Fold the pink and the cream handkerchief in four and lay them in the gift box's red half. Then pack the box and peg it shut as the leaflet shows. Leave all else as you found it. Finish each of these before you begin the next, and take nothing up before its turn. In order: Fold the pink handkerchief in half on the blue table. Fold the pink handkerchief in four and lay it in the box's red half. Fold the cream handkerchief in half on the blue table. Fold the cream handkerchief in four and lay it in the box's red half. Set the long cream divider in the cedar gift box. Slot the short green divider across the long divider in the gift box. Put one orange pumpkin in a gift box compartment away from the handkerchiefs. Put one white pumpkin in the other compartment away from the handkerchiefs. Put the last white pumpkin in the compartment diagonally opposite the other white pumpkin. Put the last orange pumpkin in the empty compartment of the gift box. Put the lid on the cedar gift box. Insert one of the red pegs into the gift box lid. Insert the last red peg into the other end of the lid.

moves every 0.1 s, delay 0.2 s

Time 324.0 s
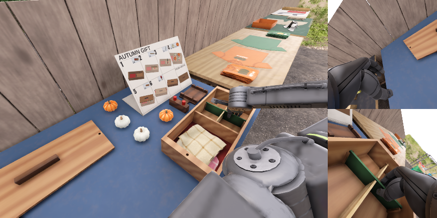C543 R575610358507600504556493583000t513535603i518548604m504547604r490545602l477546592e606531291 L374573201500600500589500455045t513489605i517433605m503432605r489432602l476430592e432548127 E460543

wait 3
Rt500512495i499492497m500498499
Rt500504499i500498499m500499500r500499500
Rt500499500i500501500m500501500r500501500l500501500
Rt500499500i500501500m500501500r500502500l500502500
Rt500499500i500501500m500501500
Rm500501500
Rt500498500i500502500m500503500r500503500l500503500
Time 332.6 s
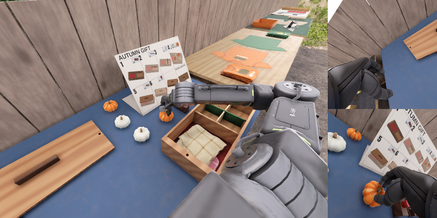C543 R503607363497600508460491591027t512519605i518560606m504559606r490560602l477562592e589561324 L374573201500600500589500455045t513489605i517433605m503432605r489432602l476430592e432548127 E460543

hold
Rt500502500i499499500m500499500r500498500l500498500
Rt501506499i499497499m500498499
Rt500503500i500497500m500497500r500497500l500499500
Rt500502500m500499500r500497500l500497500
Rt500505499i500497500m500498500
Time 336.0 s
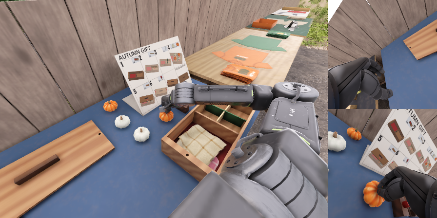C543 R503607363496600508460491591000t513536603i518546605m503548605r490544602l477545592e589561324 L374573201500600500589500455045t513489605i517433605m503432605r489432602l476430592e432548127 E460543

Rm500496499r500499500
Rt500506498
hold
Rm500495498r500499500l500499500
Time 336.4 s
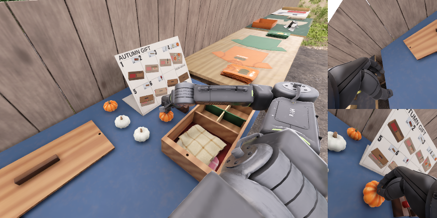C543 R503607363496600508460491591000t513536603i518545604m503548605r490543602l477545592e589561324 L374573201500600500589500455045t513489605i517433605m503432605r489432602l476430592e432548127 E460543

R500499499
R500497499
R500495500
R501494500
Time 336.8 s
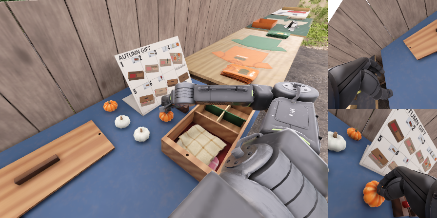C543 R503607363497600508460491591000t513536603i518545604m503548605r490542602l477544592e589561324 L374573201500600500589500455045t513489605i517433605m503432605r489432602l476430592e432548127 E460543

R501493500t500506498i499497499m501497499
R501492499
R500490499
R500490499
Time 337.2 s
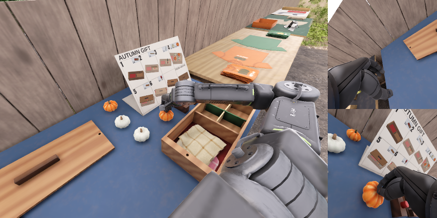C543 R503605363496600508460491591000t514537603i517545604m503548606r490542602l477544592e589560324 L374573201500600500589500455045t513489605i517433605m503432605r489432602l476430592e432548127 E460543

R500492500t500507497i500496499m500496498
Rt500508497m500495498
R501498500t501509496
Ri500496498r500499500l500499500
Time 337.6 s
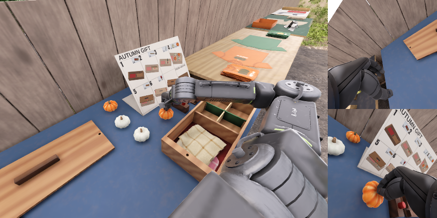C543 R503602363496600508460491591000t514537603i518544604m503548606r490542602l477544592e589559324 L374573201500600500589500455045t513489605i517433605m503432605r489432602l476430592e432548127 E460543

hold
Ri499495498
hold
hold
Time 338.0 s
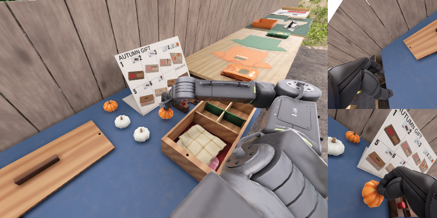C543 R503602363496600508460491591000t514538602i518545605m503547606r490541602l477543592e589559324 L374573201500600500589500455045t513489605i517433605m503432605r489432602l476430592e432548127 E460543

hold
hold
hold
hold
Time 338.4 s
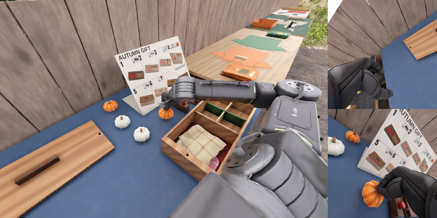C543 R503602363496600508460491591000t513538602i517545605m503547606r490541602l477543592e589559324 L374573201500600500589500455045t513489605i517433605m503432605r489432602l476430592e432548127 E460543

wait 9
R500501499
R500503499
R500505499
R501505500
R501505500
R501504500
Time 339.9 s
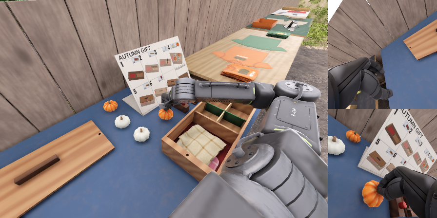C543 R503604363496600508460491591000t513538602i517545605m503547606r490541602l477543592e589560324 L374573201500600500589500455045t513489605i517433605m503432605r489432602l476430592e432548127 E460543

R500504499
R500503499
R500503499
R501503499
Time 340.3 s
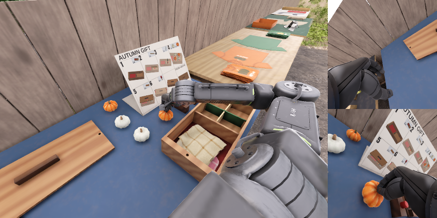C543 R503606363496600508460491591000t513538602i517545605m503547606r490541602l477543592e589560324 L374573201500600500589500455045t513489605i517433605m503432605r489432602l476430592e432548127 E460543

hold
hold
hold
hold
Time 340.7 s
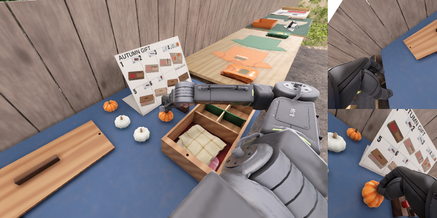C543 R503607362496600508460491591000t513538602i517545605m503547606r490541602l477543592e589560324 L374573201500600500589500455045t513489605i517433605m503432605r489432602l476430592e432548127 E460543

Rt500503499i500496499m501498499r500502500l500502500
Rt500496501i500501500m500501499r500506500l500503499
Rt499491502i500504500m500502499r500509500l500506500
R500500500m500502500l500508500
Ri500504500
Rt500496501i500505501m501502500r500503500l500505500
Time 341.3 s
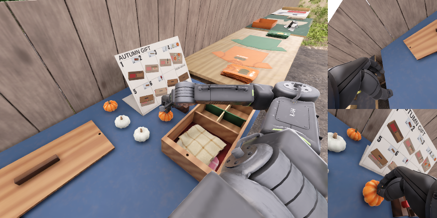C543 R503607363496600508460491591005t513532604i518548605m503550605r490549602l477548592e589560324 L374573201500600500589500455045t513489605i517433605m503432605r489432602l476430592e432548127 E460543

Rt500496500i500506500m501503499r500503500l500504500
Ri499506501m501503499
hold
Rt500497500i499505500m501502499r500503500l500503500
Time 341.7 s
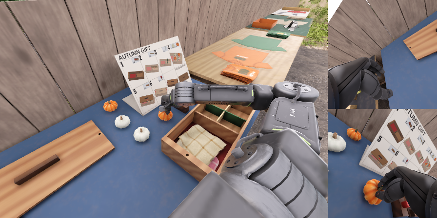C543 R503607363497600508460491591014t512527604i518553605m503554606r490552602l477554592e589561324 L374573201500600500589500455045t513489605i517433605m503432605r489432602l476430592e432548127 E460543

Rt500497501i499505500m501502499r500503500l500503500
Rt500497500
hold
Rt500496500i499504500m501501499r500503500l500503500
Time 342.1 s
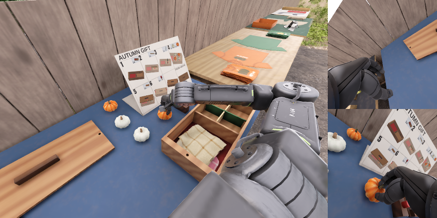C543 R503607363497600508460491591022t512524605i518558605m503559605r490555602l477557592e589561324 L374573201500600500589500455045t513489605i517433605m503432605r489432602l476430592e432548127 E460543

Ri499504500r500503500l500504500
Rt500496500i499505499m501501498r500504500l500504500
R501497499t501496500i499506500m501502499r500505500l500504500
R501494499i499505500l500503500
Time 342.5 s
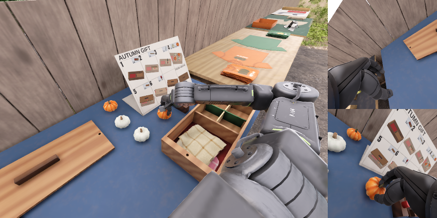C543 R503607363497600508460491591028t512520605i518561605m503561605r490559602l477561592e589561324 L374573201500600500589500455045t513489605i517433605m503432605r489432602l476430592e432548127 E460543

R501491499t500495500i499507500m501504500r500505500l500505500
R500489500t500496500m501504500
R500488500t500494500i498506499m501507500r500505500l500506500
R500489500m501506500
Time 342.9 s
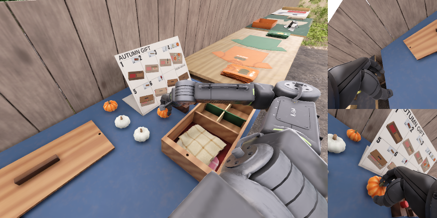C543 R503604363497600508460491591040t513515605i518570605m504565604r490565602l477566592e589560324 L374573201500600500589500455045t513489605i517433605m503432605r489432602l476430592e432548127 E460543

Ri498501500m501505500
Ri499498500
Ri499496501
R501499499i500495501m500501501
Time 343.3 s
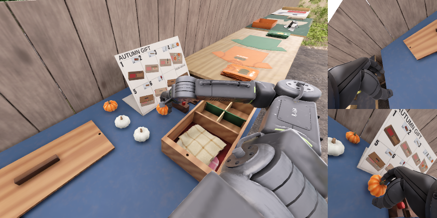C543 R503602363496600508460491591047t513511605i517572605m504570604r490568602l477570592e589559324 L374573201500600500589500455045t513489605i517433605m503432605r489432602l476430592e432548127 E460543

Rm499498501
Rm499497501
Ri501499500
Rt500499500i501501500m500499500
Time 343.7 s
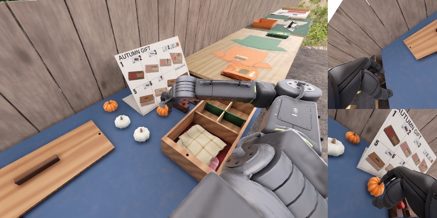C543 R503602363496600508460491591045t513511605i517568606m504569605r490568602l477570592e589559324 L374573201500600500589500455045t513489605i517433605m503432605r489432602l476430592e432548127 E460543

Rt500493501i501507501m500504501r500493497l500497500
Rt500485501i502514501m501512501r500479488l503482497
Rt500481499i502515500m502518500r502467468l505466482
Rt500485498i502513498m502517499r502475462l505467465
Rr502488467l502481465
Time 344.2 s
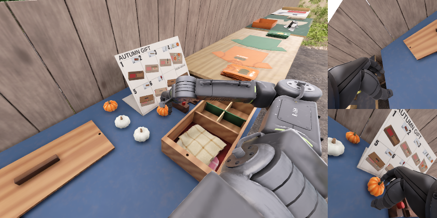C543 R503602363496600508460491591064t513501606i519579607m504576607r490553595l479558591e589559324 L374573201500600500589500455045t513489605i517433605m503432605r489432602l476430592e432548127 E460543

Rl501496477
Rl501500492
Ri500501500l500501496
Rr500500499
